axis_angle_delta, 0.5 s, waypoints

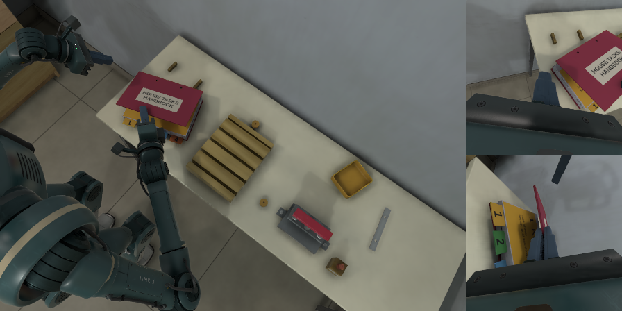R 419 -43 898, 63 75 -22, 25 8 97, 4. L 481 139 923, 62 -33 -71, -47 -89 1, 0. Base. Camera 185 -458 1755, 30 14 -94, 57 -82 6

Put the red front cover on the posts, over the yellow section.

right position: 0.1 0.0 -1.0; rotation: 0.25 -0.96 0.10 1.3; gripper: 0.0
left position: 0.0 0.0 -0.1; gripper: 0.0
base: 0.0 0.0 0.0
